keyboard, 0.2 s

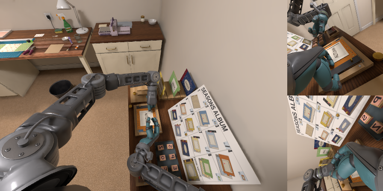R 43 563 238, -6 -23 97, 71 67 20, 21, tips 14 29 124, 24 64 125, 6 65 125, -10 40 66. L 34 688 389, -10 99 -6, -9 5 99, 17, tips 17 -25 107, 17 -69 108, 6 -44 69, -10 -40 62. Base. Head 48 55. Camera 686, 0 82 58, 100 0 0

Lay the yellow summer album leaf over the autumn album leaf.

L> r5 x1 middle 0 0 2 ring 0 0 1
